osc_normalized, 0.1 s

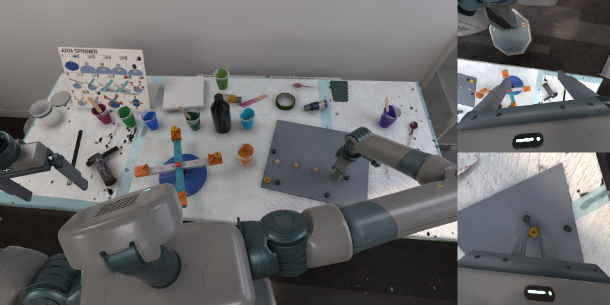R 379 -599 33, 0 0 -100, -55 84 0, 27. L 303 275 485, 0 0 -100, 0 100 0, 128. Base. Camera -55 -139 1098, 51 -3 -86, -18 -98 -7

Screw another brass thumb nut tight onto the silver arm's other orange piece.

[-0.002, 0.007, 0.077, 0.000, 0.000, 0.000, 1.00, 0.000, 0.000, 0.000, 0.000, 0.000, 0.000, -1.00, 0.000, 0.000, 0.000]
